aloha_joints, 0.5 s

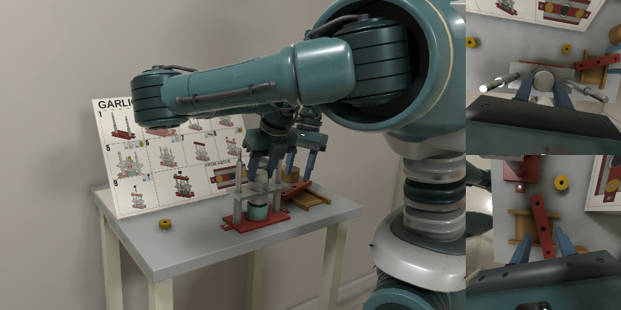R joints 73 63 -102 117 -100 57 -35, 365 -213 66, 1 27 -96, 100 -2 0, 48. L joints 75 19 -98 120 -129 82 80, 360 -16 122, 32 -15 -93, -42 -91 0, 38. Torso joints 497. Base. Camera -137 752 473, 57 -76 -32, -79 -61 3
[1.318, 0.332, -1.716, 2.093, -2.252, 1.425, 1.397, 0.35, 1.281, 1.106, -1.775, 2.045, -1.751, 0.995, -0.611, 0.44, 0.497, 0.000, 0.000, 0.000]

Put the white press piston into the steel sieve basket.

[1.317, 0.332, -1.717, 2.091, -2.250, 1.423, 1.395, 0.01, 1.220, 1.059, -1.791, 1.984, -1.787, 0.936, -0.622, 0.44, 0.497, 0.000, 0.000, 0.000]
